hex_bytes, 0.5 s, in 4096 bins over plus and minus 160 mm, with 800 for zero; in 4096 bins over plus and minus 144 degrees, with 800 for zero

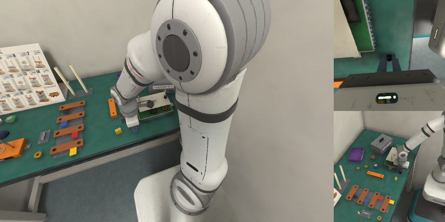R -150 540 348, 0 100 1, 34 1 -94, 14. Camera 555, 0 77 64, 100 0 0

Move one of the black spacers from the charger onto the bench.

80280180B800800800C1E
